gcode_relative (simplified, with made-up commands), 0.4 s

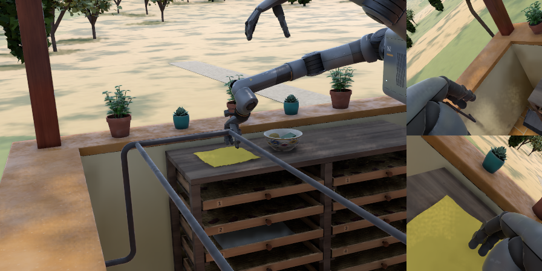R 674 -294 73, -1 2 -100, 43 -90 -2, 52, tips 17 12 123, 27 81 125, 6 81 124, -13 40 67. L 557 70 527, 0 0 -100, -100 0 0, 96, tips 17 13 122, 29 -106 123, 6 -107 125, -18 -107 121. Camera 702 1551 602, 5 -97 -26, -100 -4 -5

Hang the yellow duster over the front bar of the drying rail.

T1 G91 G1 X5.0 Y3.1 Z-6.2 A0.0 B0.0 C0.0 S52.3
T2 G91 G1 X0.1 Y0.0 Z0.0
